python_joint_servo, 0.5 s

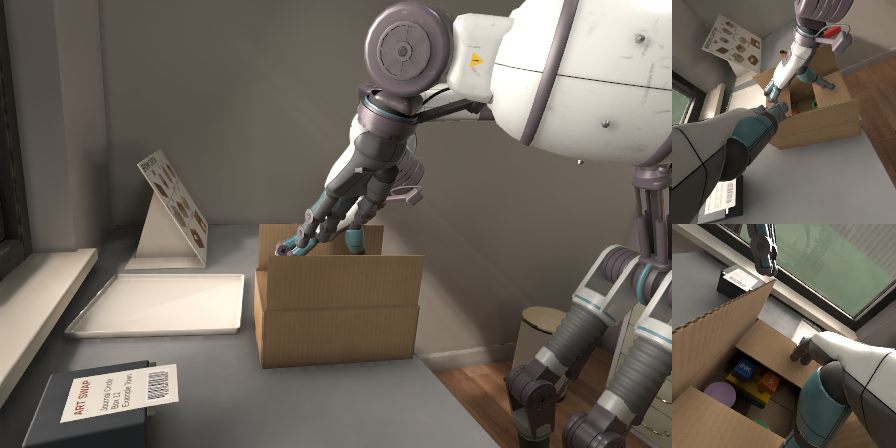R joints 110 33 -106 107 41 -72 93, 735 -28 880, 1 -1 -100, 100 -8 1, 119, tips 21 -32 140, 29 145 142, 6 150 140. L joints 102 46 -75 89 94 -76 -34, 770 209 1007, -5 22 -97, -28 93 23, 35, tips 73 -128 92, 38 -177 120, 6 -190 125. Torso joints 468. Base. Camera 972 653 1177, -32 -91 -25, -95 32 7
right.servo_j([1.922, 0.571, -1.853, 1.874, 0.723, -1.255, 1.621])
right.gripper.move(0.119)
right.move_thumb(0.021, -0.032, 0.140)
right.move_index(0.029, 0.145, 0.142)
right.move_middle(0.006, 0.150, 0.140)
left.servo_j([1.785, 0.807, -1.304, 1.546, 1.634, -1.324, -0.586])
left.gripper.move(0.035)
left.move_thumb(0.073, -0.128, 0.092)
left.move_index(0.038, -0.177, 0.120)
left.move_middle(0.006, -0.190, 0.125)
torso.move(0.468)
base.move(0.000, 0.000, 0.000)

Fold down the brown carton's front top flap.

right.servo_j([1.918, 0.571, -1.855, 1.871, 0.721, -1.252, 1.622])
right.move_thumb(0.022, -0.029, 0.142)
right.move_middle(0.006, 0.147, 0.142)
left.servo_j([1.579, 1.002, -1.224, 1.726, 1.714, -1.060, -0.650])
left.move_index(0.038, -0.178, 0.120)
left.move_middle(0.006, -0.189, 0.126)
torso.move(0.466)
